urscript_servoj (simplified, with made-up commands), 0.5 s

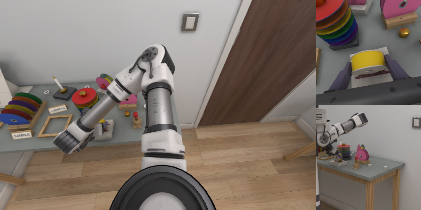R joints -1 106 -114 132 -131 89 -48, 566 328 68, 70 12 -70, 16 -99 0, 71. Torso joints 610. Base. Camera 247 7 618, 65 5 -76, 8 -100 0
servoj([-0.0212, 1.8565, -1.9889, 2.3075, -2.2880, 1.5607, -0.8439])
rq_move(90)
set_torso([0.610])
set_base([0.000, 0.000, 0.0000])

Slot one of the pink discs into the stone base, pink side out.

servoj([-0.0213, 1.8564, -1.9888, 2.3069, -2.2875, 1.5600, -0.8454])
rq_move(41)
